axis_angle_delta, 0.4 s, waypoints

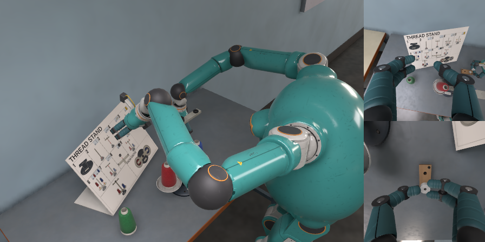R 539 -87 106, 2 0 -100, 97 -26 2, 10, tips 0 -15 129, 12 13 131, -12 11 130. L 541 299 432, 70 -14 -70, -20 -98 0, 38, tips 0 28 146, 12 -27 146, -12 -27 146. Base. Camera -15 952 1088, 37 -70 -61, -90 -43 -5

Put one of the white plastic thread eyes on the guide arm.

right position: -1.9 1.5 14.7; rotation: -0.01 0.07 1.00 11.8; gripper: 0.0; thumb: 0.0 0.3 -0.2; index: 0.0 -0.3 -0.2; middle: 0.0 -0.2 -0.1
left position: 0.0 0.0 0.0; thumb: 0.0 0.0 0.0; index: 0.0 -0.1 0.0; middle: 0.0 0.0 0.0
base: 0.0 0.0 0.0
